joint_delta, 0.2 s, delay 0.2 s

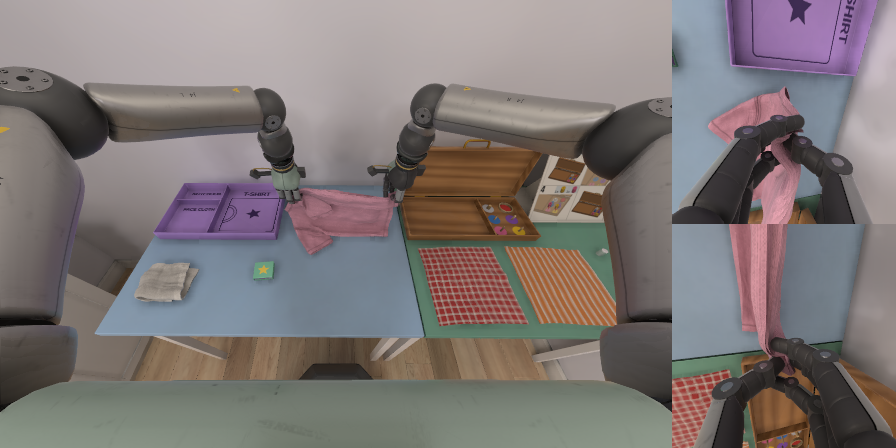R joints 100 31 -105 85 -73 -2 142, 648 -183 939, 23 0 -97, 97 6 23, 1, tips 0 -8 142, 23 -5 143, 0 11 149, -23 -13 140. L joints 105 23 -115 85 -66 4 -28, 649 137 935, 23 0 -97, 97 -1 23, 0, tips 0 6 143, 23 12 140, 0 -12 149, -23 2 144. Torso joints 724. Base. Head 0 52. Camera 132 0 1444, 62 0 -79, 0 -100 0

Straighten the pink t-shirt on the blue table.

R471553495620547390551499t500520488i500493497m500479490r500500500 L480542492612537381557500t500479487i500501499m500521491r500507496 B500500500
